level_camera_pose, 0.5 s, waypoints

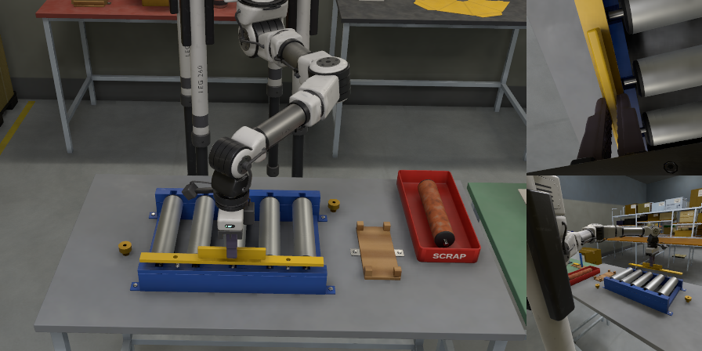R -53 867 1005, 0 100 0, 1 0 100, 7. Base. Camera 989, 1 56 83, 100 -1 0
R487717501500600500501500600007 B500500500

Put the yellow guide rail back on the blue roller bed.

R486718504500600500501500600000
